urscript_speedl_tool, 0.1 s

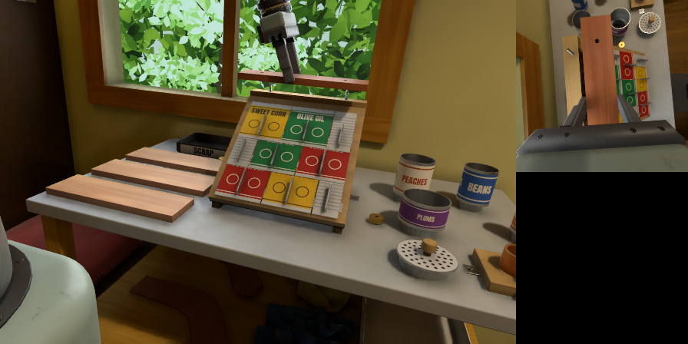R 77 58 776, 35 94 -4, -31 7 -95, 55. Base. Camera 326, 2 34 94, 100 -6 0

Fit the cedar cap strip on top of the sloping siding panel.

speedl(in_tool([0.014, -0.135, 0.001, 0.00, 0.00, 0.00]), a=5)
rq_move(151)
set_base([0.000, 0.000, 0.00])
